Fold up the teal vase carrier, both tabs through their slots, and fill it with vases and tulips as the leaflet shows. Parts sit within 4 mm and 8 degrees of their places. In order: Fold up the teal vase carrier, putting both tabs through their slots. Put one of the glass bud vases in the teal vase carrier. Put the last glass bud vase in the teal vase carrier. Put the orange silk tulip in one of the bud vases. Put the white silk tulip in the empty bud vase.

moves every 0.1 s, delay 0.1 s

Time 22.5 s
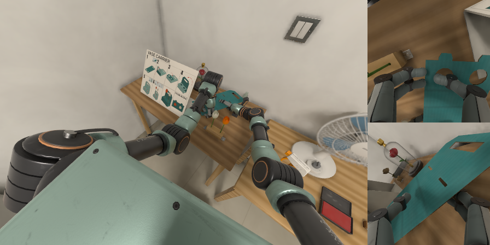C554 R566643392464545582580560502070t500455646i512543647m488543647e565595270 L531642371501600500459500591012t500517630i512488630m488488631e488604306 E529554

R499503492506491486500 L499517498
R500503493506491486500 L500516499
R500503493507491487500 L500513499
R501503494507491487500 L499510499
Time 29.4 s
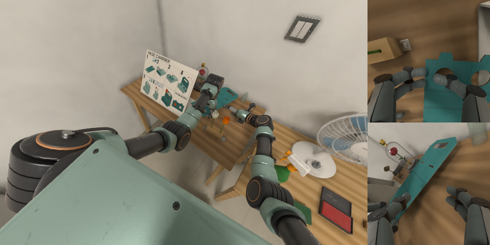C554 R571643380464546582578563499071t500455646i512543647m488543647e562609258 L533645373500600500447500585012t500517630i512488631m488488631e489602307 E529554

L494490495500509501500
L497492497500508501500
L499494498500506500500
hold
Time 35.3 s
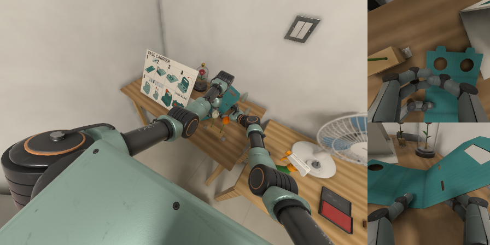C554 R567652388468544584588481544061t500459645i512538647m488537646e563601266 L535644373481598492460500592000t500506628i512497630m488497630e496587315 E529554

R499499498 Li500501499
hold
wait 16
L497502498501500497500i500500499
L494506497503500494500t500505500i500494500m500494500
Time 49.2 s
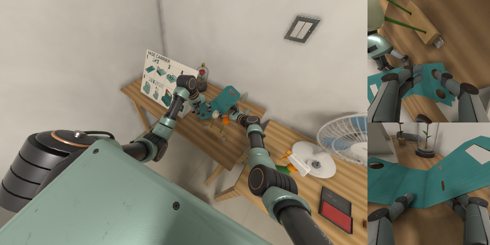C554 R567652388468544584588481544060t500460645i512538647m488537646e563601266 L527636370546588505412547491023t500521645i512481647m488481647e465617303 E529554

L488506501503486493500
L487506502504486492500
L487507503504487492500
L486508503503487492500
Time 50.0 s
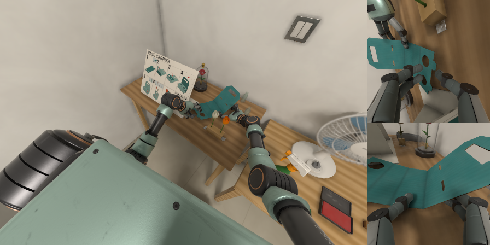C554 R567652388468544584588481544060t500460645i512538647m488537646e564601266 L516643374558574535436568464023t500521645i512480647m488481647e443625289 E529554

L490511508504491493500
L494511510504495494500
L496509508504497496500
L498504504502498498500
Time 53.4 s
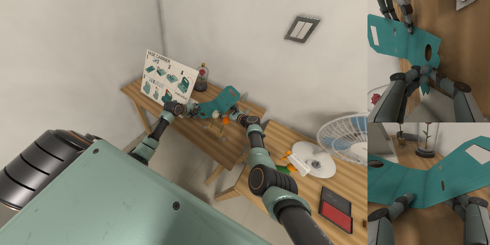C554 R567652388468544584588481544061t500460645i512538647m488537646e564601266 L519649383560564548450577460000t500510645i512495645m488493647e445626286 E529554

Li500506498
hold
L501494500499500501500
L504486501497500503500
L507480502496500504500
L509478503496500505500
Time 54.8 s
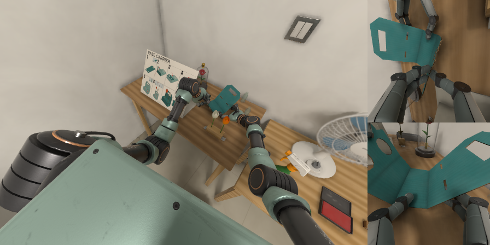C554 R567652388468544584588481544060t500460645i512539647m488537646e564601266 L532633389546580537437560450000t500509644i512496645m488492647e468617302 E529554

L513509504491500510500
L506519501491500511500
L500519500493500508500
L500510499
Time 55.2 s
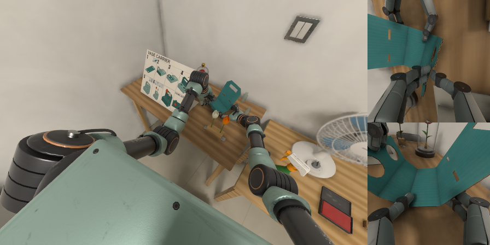C554 R567652388468544584588481544061t500461645i512541647m488537646e564601266 L536636390533590527429543444000t500509644i512496644m488492647e478609308 E529554

hold
Li500502500m500515494
hold
Lt500495498i500501500m500508497
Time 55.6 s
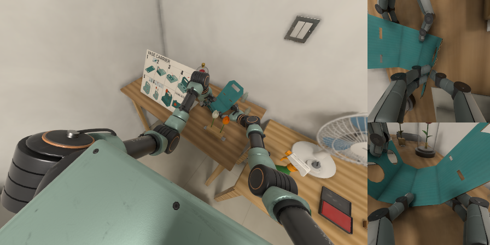C554 R567652388468544584588481544060t500461645i512540647m488537646e563601266 L536638390532591526429541443000t500509644i512496645m488492647e479608309 E529554

Lt500500499i500500499m500500499
Lt500501500i500499500m500499500
Lt500502500i500497500m500497500
Lt500503500i500496500m500496500
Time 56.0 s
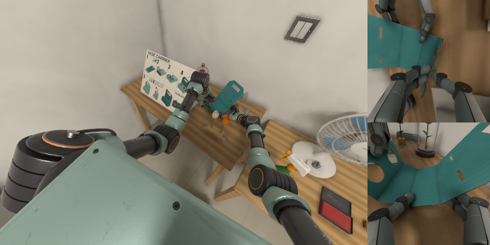C554 R567652388468544584588481544060t500461645i512539647m488537646e563601266 L536638390532591525429541443001t500511645i512495645m488490647e478608309 E529554

Lt500508500i500490500m500490499
Lt500519500i500481501m500484499
Lt500527500i500476502m500480500
Lt500525499
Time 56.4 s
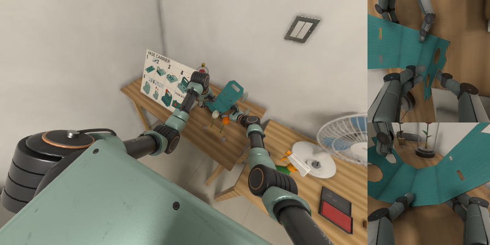C554 R567652388468544584588481544060t500461645i512539647m488537646e563601266 L536638390532591525429541443036t500530645i512478646m488475647e478608309 E529554

Lt500518498
Lt500508499
Lt500495501i500498500
Lt500490502
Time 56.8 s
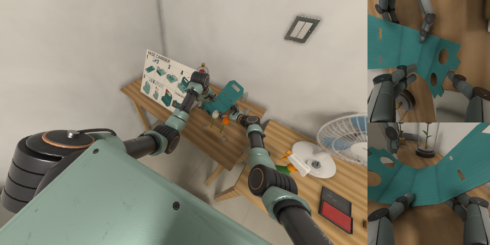C554 R567652388468544584588481544060t500461645i512539647m488537646e563601266 L536638390532591525429541443061t500546644i512468647m488467647e478608309 E529554

Lt500489501
Lt500491501
hold
Lt500495500
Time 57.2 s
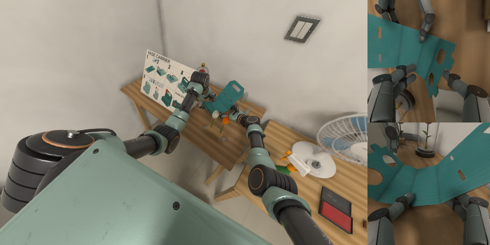C554 R567652388468544584588481544060t500461645i512539647m488537646e563601266 L536638390532591525429541443050t500535646i512467647m488467647e478608309 E529554

hold
L497497497501500499500
L493495492503500497500t500500499
L488493490506500494500
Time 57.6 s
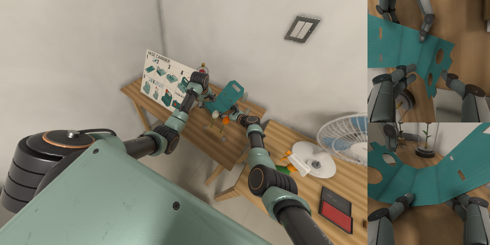C554 R566652388468544584588481544060t500461645i512538647m488537646e563601266 L534637388534590527430544444048t500533646i512467647m488467647e477610307 E529554

L485492491508500490500t500501500
Rt500501500 L480495491509500489500
Ri500498500m500499500 L474500489508500491500
L472507488505500493500t500501500
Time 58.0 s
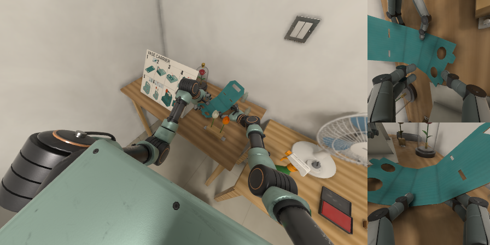C554 R567652388468544584588481544059t500461645i512538647m488537646e563601266 L526636385546580538437560450049t500534645i512467647m488467647e464620298 E529554

L475515489503500496500
Rt500499500 L482516491502500498500
L489510494
L495504497500500499500
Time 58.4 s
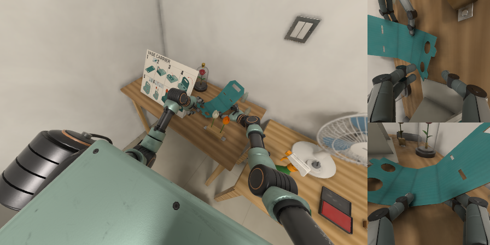C554 R567652388468544584588481544059t500461645i512537647m488536646e564601266 L518641381550577540440564452050t500534645i512467647m488467647e452624293 E529554

L498502498
Rt500501500 L499501499
hold
hold
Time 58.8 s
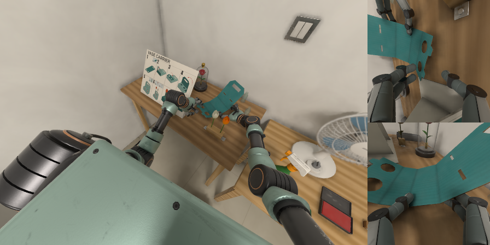C554 R567652388468544584588481544059t500461645i512537647m488536646e564601266 L518642381550577540441564452050t500534645i512467647m488467647e451624292 E529554

hold
L502502500502500499500t500492500i500509500m500509500
L505504502503500497500t500488500i500512500m500512500
L506505502503500496500t500488500i500511500m500511500
L506506502503500496500t500496499i500503499m500503499
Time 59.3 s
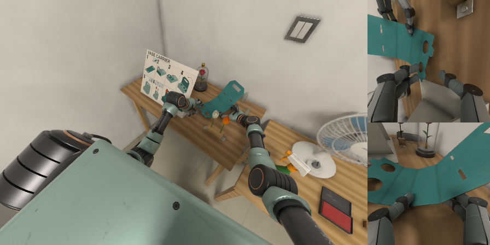C554 R567652388468544584588481544059t500461645i512537647m488536646e563601266 L519644382553573543443568454030t500524645i512477647m488477647e451624291 E529554

L506506502503500497500t500498500i500503500m500503500
L506506503503500497500t500496499i500503499m500504499
L506505503503500496500t500491497i500507498m500507498
L506505503503499496500t500499500i500501500m500501500
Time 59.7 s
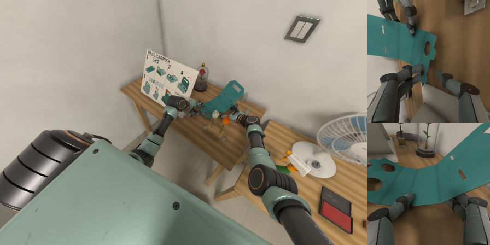C554 R567652388468544584588481544059t500461645i512537647m488536646e563601266 L522646384556569545446572457023t500521645i512480646m488480646e451625290 E529554

L507506502
L508506502t500504502
L508503502
L508500502
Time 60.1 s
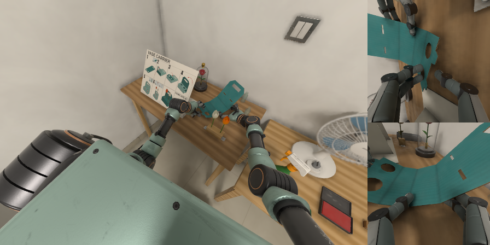C554 R567652388468544584588481544059t500461645i512537647m488536646e563601266 L525649385558567547448574458023t500521645i512481646m488481646e454625289 E529554

L506499502
L504499501
L502499500
hold
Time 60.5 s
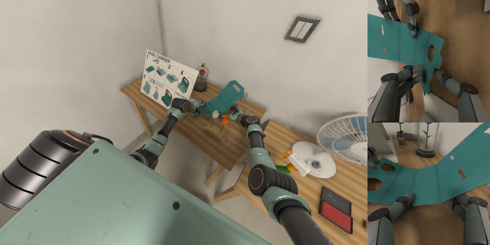C554 R567652388468544584588481544059t500461645i512537647m488536646e563601266 L527649386558567547448574458023t500521645i512481646m488481646e456624290 E529554

hold
Lt500496500i500503500m500504500
Lt500495500i500504500
Lt500495500i500504500m500505500
Lt500495500i500504500m500505500
Lt500495500i500504500m500505500
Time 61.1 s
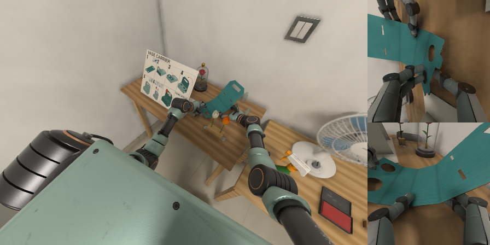C554 R567652388468544584588481544059t500461645i512537647m488536646e563601266 L527649386558567547448574458015t500517645i512484646m488484646e456624290 E529554

Lt500495500i500504500m500505500
Lt500495500i500504500m500505500
Lt500495500i500504500m500505500
Lt500495500i500504500m500505500
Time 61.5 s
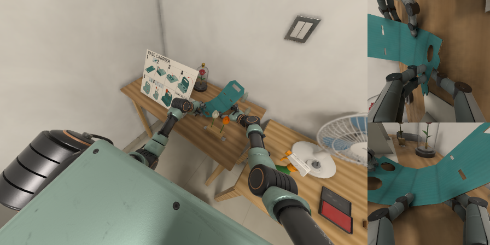C554 R567652388468544584588481544059t500461645i512537647m488536646e563601266 L527649386558567547448574458004t500511646i512489646m488490647e456624290 E529554

Lt500500499i500504501m500500499
Lt500501499i500505500m500500499
Lt500496498i500501499m500504498
Lt500490497i500503498m500507498
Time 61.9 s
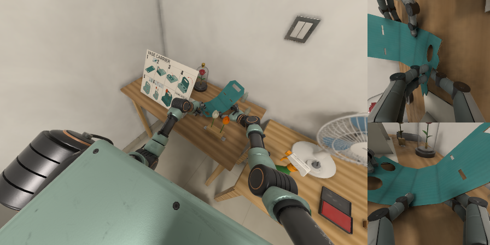C554 R567652388468544584588481544059t500461645i512537647m488536646e563601266 L527649386558567547448574458002t500511646i512493647m488490647e456624290 E529554

Lt500486494i500506496m500510496
Lt500486494i500508496m500512496
Li500508496
Lm500512495
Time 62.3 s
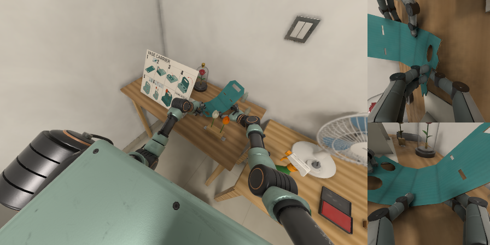C554 R567652388468544584588481544059t500461645i512537647m488536646e563601266 L527649386558567547448575458000t500508645i512494645m488491647e456624290 E529554

hold
Li500507497
R500499498500500500500
R499497498498500504500
R499496498496500509500
R499495499496500510500t500495500i500505500m500506500 L498499499
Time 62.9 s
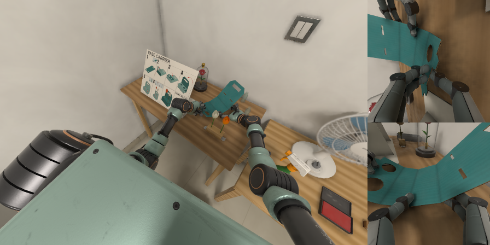C554 R566651388465545582589488544058t500461645i512537647m488536646e565600267 L527649386558567547448575458000t500508645i512494646m488492647e456624290 E529554

R499494498496500510500 L497499498
R499495498498500506500i500505500m500506500 L493499496
Rt500498500i500503500 L489498494
L487499494
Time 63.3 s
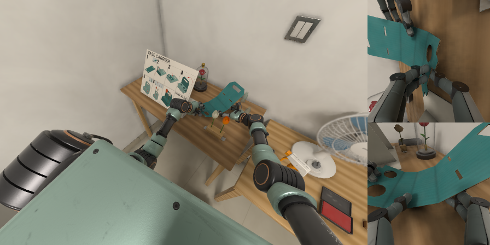C554 R566650388461544581590498544068t500457645i512542647m488542647e567597268 L525649385558567547448575458000t500508645i512494646m488492647e454625289 E529554

L488499494
L491500495
L493499496
L496499498
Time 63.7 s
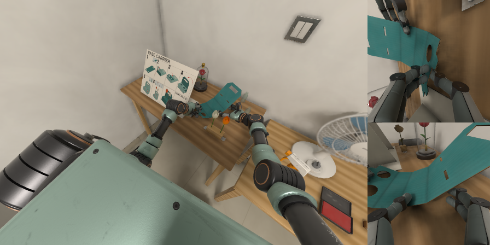C554 R566650388461544581590498545069t500456645i512543647m488543647e567597269 L521649383558567547448575458000t500508645i512494646m488492647e449626287 E529554

hold
hold
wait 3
R500498497
hold
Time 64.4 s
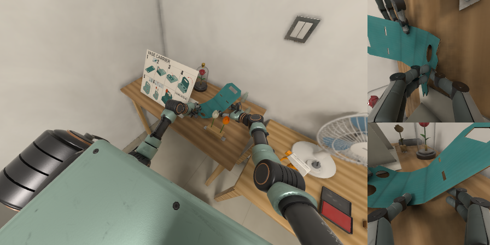C554 R566650388461544581590498545069t500456645i512543647m488543647e567598268 L520649383558567547448575458000t500508645i512494646m488492647e448626287 E529554

hold
hold
R501499499501499496500 L500496499
R502500500503498492500 L501494499
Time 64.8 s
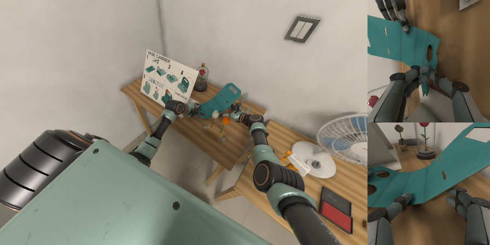C554 R567650388462545581589495545069t500456645i512543647m488543647e567598268 L520649383558567547448575458000t500508645i512494646m488492647e448626287 E529554

R502501501504498491500 L501493499
R502501500504499491500 L501493499
R502500500503499492500 L501494500
R501501499502499493500 L501495500
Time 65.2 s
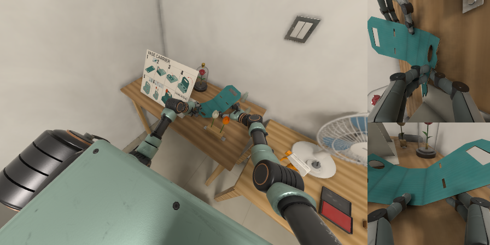C554 R567651389465545582587482547070t500455645i512543647m488543647e566598269 L520646383558567547448575458000t500508645i512494646m488492647e449625288 E529554

R501502499
R500504498 Li500506498m500513495
hold
hold
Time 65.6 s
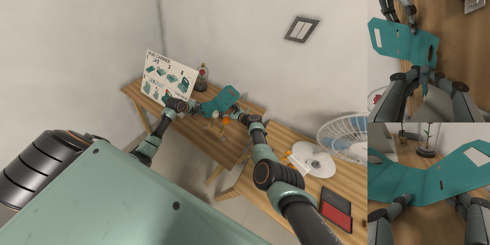C554 R568651389466545583586479547070t500455645i512543647m488543647e567597270 L521646384558567547448575458000t500508645i512494646m488491647e449625289 E529554

R500506498 L502495500499499501500
R500508498t500501501 L504490501498498502500
R500509498 L506487502498498502500
L507487503497499503500
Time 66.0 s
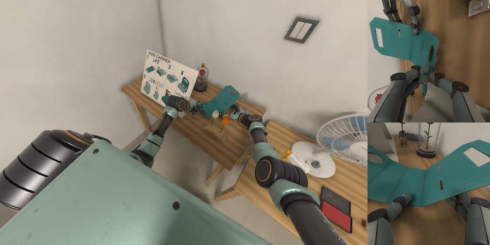C554 R568652390465545582586480547070t500455645i512543647m488543647e568594272 L522643385555569547448573456000t500507645i512494646m488491647e453625291 E529554

L509486505496500503500
L512485506496500504500
L513485506496500505500
Rt500502500 L515485507496500505500
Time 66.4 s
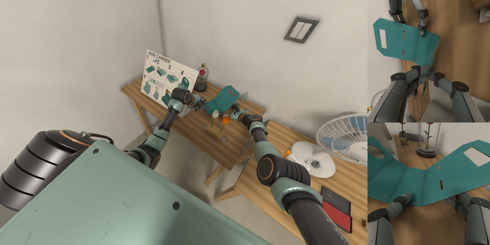C554 R568652390465545582586481547070t500456646i512543647m488543647e569593272 L527637387551574544443567452000t500507645i512495646m488491647e461621297 E529554

L517487508495500505500i500504498m500515493
L518490509494499506500
L518496509492499508500
Rt500501501 L515503508491500510500
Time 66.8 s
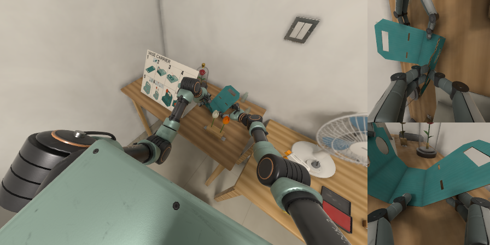C554 R568652390465545582586481547070t500456645i512543647m488543647e569593272 L533633390544581538438558447000t500507645i512495646m488490648e470616302 E529554

L509512505491500511500
L504519502492499510500
R500508498 L501516501494499505500
Lt500490496i500507497
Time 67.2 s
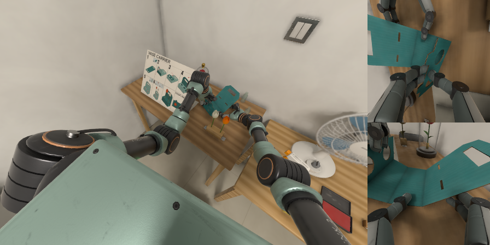C554 R568652390465545582586480547069t500457646i512543647m488543647e569593273 L536637391531591528430542441000t500507645i512493647m488488648e479608310 E529554

Lm500520491
Ri500499499
Lt500492497i500505498m500515494
Lt500497499i500501499m500505498
Lt500501500i500499500m500499500
